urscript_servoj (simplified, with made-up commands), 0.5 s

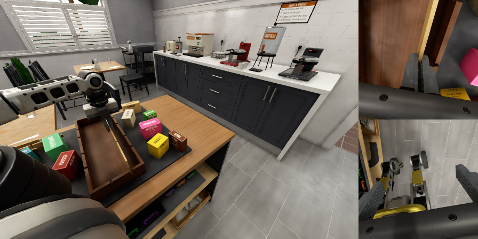R joints 118 55 -88 130 -61 98 -102, 291 -179 266, 0 0 -100, 0 -100 0, 110. L joints 100 103 -100 100 88 -91 70, 289 551 118, -1 -1 -100, 95 -30 0, 4. Torso joints 441. Base. Head 35 35. Camera 112 51 471, 66 47 -58, 58 -82 0
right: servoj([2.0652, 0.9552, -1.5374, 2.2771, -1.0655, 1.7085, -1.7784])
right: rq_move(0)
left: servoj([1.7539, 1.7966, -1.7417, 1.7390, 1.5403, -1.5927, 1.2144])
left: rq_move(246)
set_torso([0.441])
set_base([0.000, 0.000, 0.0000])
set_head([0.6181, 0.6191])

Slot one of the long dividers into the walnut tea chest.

left: servoj([1.7451, 1.7943, -1.7555, 1.7260, 1.5462, -1.5631, 1.2201])
left: rq_move(249)
set_base([0.000, 0.000, -0.0003])
